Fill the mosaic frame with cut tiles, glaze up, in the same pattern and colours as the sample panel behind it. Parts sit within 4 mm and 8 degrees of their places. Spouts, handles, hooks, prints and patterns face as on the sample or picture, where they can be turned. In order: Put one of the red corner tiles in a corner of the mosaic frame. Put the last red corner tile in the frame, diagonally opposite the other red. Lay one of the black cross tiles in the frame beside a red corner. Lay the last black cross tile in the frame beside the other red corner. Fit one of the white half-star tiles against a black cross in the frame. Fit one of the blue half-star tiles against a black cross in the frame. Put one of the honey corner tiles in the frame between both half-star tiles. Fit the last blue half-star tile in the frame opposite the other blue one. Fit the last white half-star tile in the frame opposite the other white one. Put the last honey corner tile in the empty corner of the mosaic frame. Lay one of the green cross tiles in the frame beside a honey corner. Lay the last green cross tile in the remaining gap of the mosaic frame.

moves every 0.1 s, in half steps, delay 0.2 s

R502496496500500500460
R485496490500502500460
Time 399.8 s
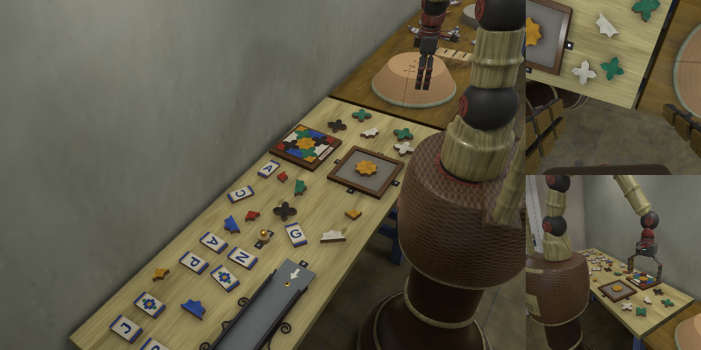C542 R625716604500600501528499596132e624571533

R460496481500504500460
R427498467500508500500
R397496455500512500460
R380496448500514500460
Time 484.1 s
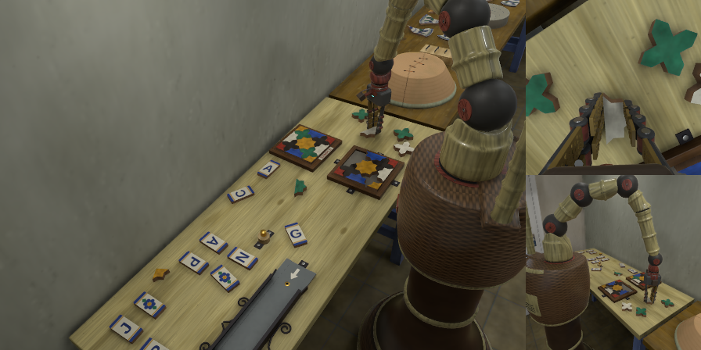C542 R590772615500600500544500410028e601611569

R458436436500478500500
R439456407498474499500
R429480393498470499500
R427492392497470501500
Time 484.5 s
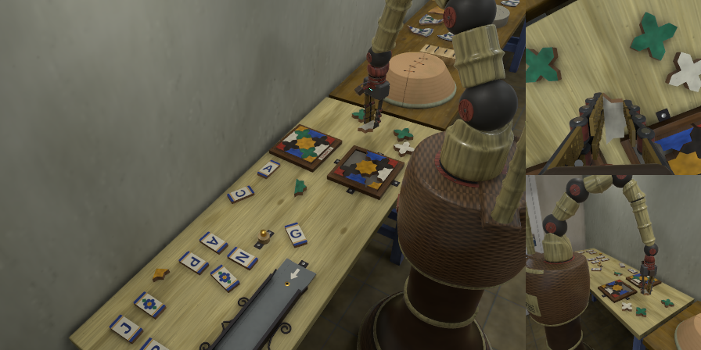C542 R584760606500600501555500417028e599599560

R427502392499470502500
R431508396499472502500
R445520413499476502500
R460530435497480501500
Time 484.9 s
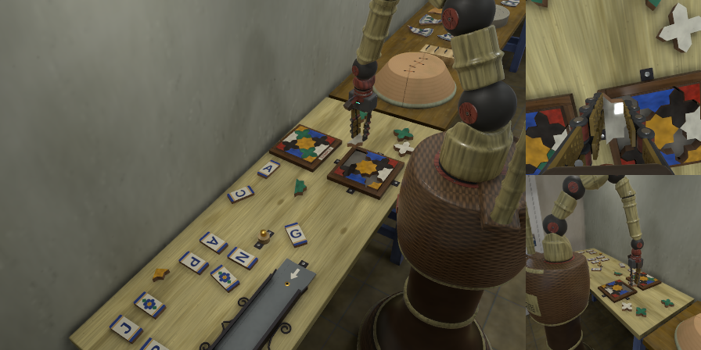C542 R567759583501600501572500431028e587593549

R479530463496488503500
R492522485499494502500
R500510496
hold
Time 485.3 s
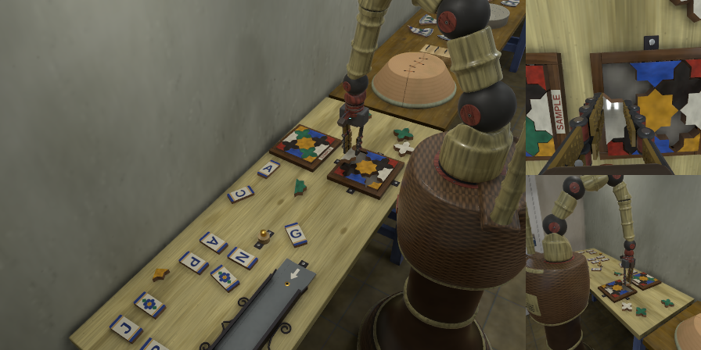C542 R560765572500600500580500440028e577596545

R501496498
hold
hold
R501498498
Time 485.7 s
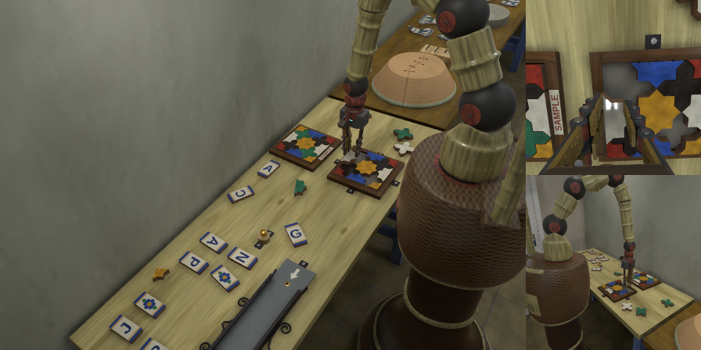C542 R560766572500600500580500440028e577598546

R500500496
R500506496
R501510498
R501512498
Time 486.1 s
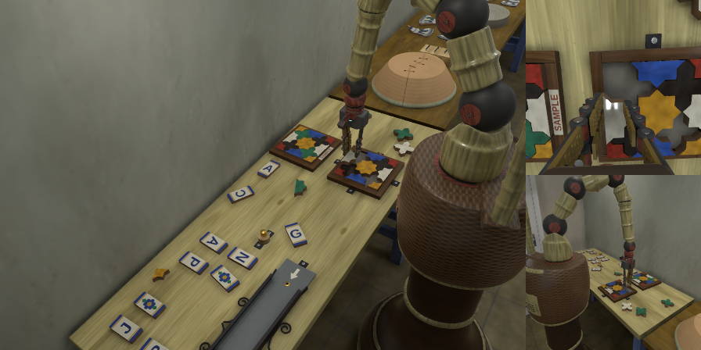C542 R559767571500600500580500440028e576598546

R501514498
R501512498
R499508497
R499502497
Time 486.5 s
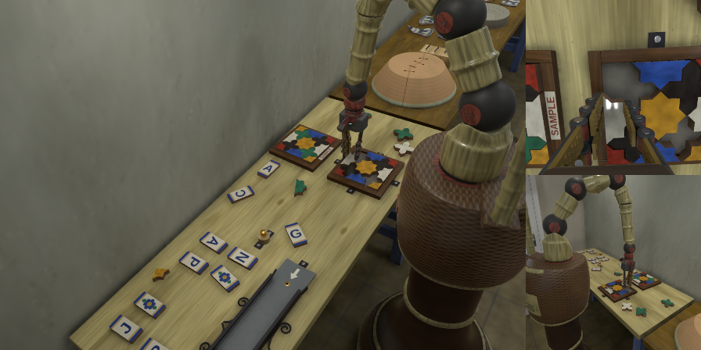C542 R559771572500600500580500440028e575601547

R500500496
R501498498
hold
hold
R501498498500500500510
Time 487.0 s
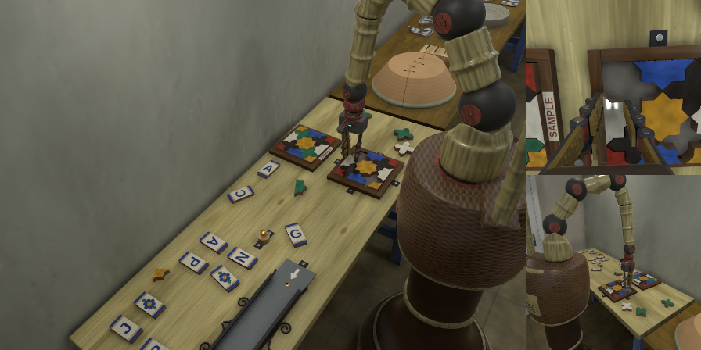C542 R559772571500600500580500440028e575602548

R501498498500500500508
hold
hold
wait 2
R502492496
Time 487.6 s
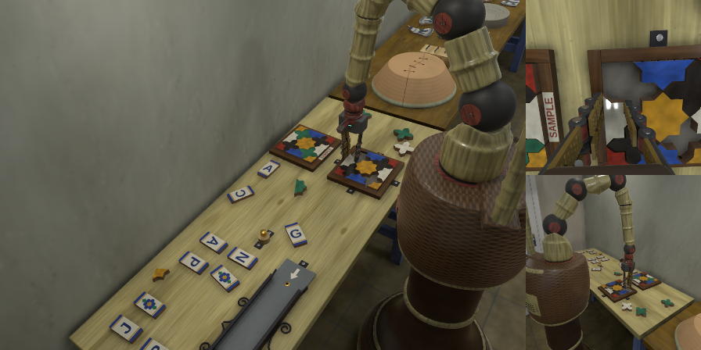C542 R559772572501600500580499440032e574602548

R502482496
R501464498
R501444498
R502436496
